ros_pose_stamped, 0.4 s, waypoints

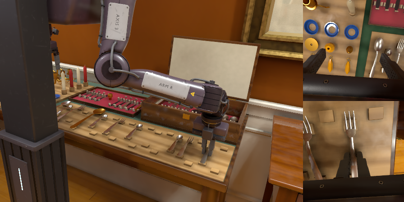R 213 -481 28, 12 0 -99, -1 -100 0, 13. L 295 362 205, 14 5 -99, 3 -100 -5, 110. Base. Camera -560 -612 495, 85 40 -36, 44 -90 5
right_pose: {position: {x: 0.2133, y: -0.4809, z: 0.0279}, orientation: {x: -0.998, y: 0.004, z: -0.058, w: 0.001}}
right_gripper: {position: 0.0126}
left_pose: {position: {x: 0.2953, y: 0.3616, z: 0.2052}, orientation: {x: -0.997, y: -0.013, z: -0.072, w: 0.025}}
left_gripper: {position: 0.1100}
base: {forward: 0.0000, left: 0.0000, turn_left: 0.000}

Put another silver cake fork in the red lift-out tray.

right_pose: {position: {x: 0.2130, y: -0.4804, z: 0.0402}, orientation: {x: -0.998, y: 0.004, z: -0.058, w: 0.001}}
right_gripper: {position: 0.0084}
left_pose: {position: {x: 0.2951, y: 0.3616, z: 0.2053}, orientation: {x: -0.997, y: -0.013, z: -0.071, w: 0.025}}
base: {forward: 0.0000, left: 0.0001, turn_left: 0.000}
